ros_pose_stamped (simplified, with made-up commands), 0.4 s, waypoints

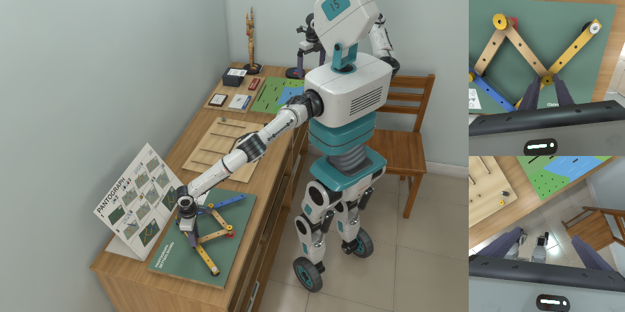R 417 -143 332, 0 0 -100, 0 -100 0, 128. L 33 775 67, 0 0 -100, -78 63 -1, 33. Base. Camera -918 1071 1344, 66 -36 -66, -53 -84 -8
right_pose: {position: {x: 0.4174, y: -0.1433, z: 0.3316}, orientation: {x: 1.000, y: 0.000, z: 0.000, w: 0.000}}
right_gripper: {position: 0.1280}
left_pose: {position: {x: 0.0328, y: 0.7751, z: 0.0668}, orientation: {x: -0.431, y: 0.902, z: -0.002, w: 0.001}}
left_gripper: {position: 0.0334}
base: {forward: 0.0000, left: 0.0000, turn_left: 0.000}

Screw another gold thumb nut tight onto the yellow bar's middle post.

right_pose: {position: {x: 0.4173, y: -0.1434, z: 0.3314}, orientation: {x: 1.000, y: 0.000, z: 0.000, w: 0.000}}
left_pose: {position: {x: 0.0326, y: 0.7756, z: 0.0670}, orientation: {x: -0.452, y: 0.892, z: -0.002, w: 0.002}}
left_gripper: {position: 0.0169}
